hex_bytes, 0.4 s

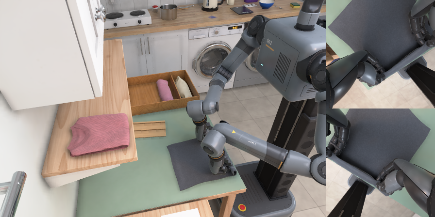R 214 845 763, 81 57 12, -56 82 -10, 0, tips 17 40 123, 24 57 124, 6 55 123, -14 43 56. L 246 843 605, 80 57 18, 56 -82 10, 1, tips 17 -39 123, 24 -57 124, 6 -56 123, -14 -42 56. Base. Camera 1699, -3 64 77, 100 5 0

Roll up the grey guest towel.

7FE81C7F481A8067FBFFF8008008008008008008008008008008008007F47E27FC7C980A807FFF800800800800800800800800800800800800800800800
